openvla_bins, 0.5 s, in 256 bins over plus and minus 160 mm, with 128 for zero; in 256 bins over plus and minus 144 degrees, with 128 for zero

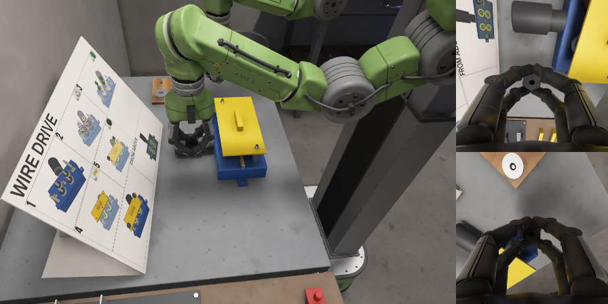R -34 -213 903, -6 67 74, 59 -57 57, 0, tips 19 -7 145, 18 7 145, -18 4 145, -18 -7 145. L -79 -18 710, -4 67 74, 98 -10 15, 0, tips 19 6 146, 18 -4 145, -18 -8 146, -18 5 145. Base. Camera 635, 6 -67 -74

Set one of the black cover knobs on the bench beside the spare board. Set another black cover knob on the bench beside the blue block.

125 169 175 127 139 140 0 128 128 128 128 128 128 128 128 128 128 128 128 119 177 181 128 129 130 0 128 128 128 128 128 128 128 128 128 128 128 128 128 128 128
